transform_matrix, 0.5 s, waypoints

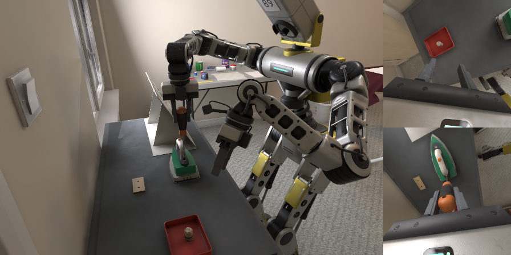R 513 2 245, 0 0 -100, -95 30 0, 33. L 507 240 193, 41 2 -91, -69 -65 -32, 54. Base. Camera 783 717 574, -35 -83 -43, -91 41 -4
right matrix: -0.304 -0.953 0.002 0.513 -0.953 0.304 0.001 0.002 -0.001 -0.002 -1.000 0.245; gripper: 0.033
left matrix: 0.599 -0.688 0.409 0.507 -0.759 -0.651 0.015 0.240 0.256 -0.320 -0.912 0.193; gripper: 0.054
base: 0.000 0.000 0.000

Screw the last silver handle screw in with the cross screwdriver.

right matrix: 0.091 -0.996 -0.005 0.514 -0.996 -0.091 -0.002 0.002 0.001 0.005 -1.000 0.252; gripper: 0.000
